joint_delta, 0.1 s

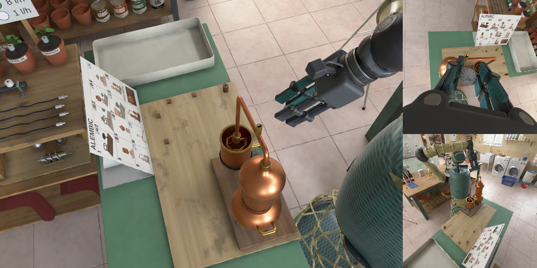R joints 144 10 109 104 114 86 73, 355 252 1344, 49 33 -81, 56 -83 0, 32. Torso joints 471. Camera 197 649 1903, 39 -36 -85, -75 -66 -6

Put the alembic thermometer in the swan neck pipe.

R505481496469496500488491
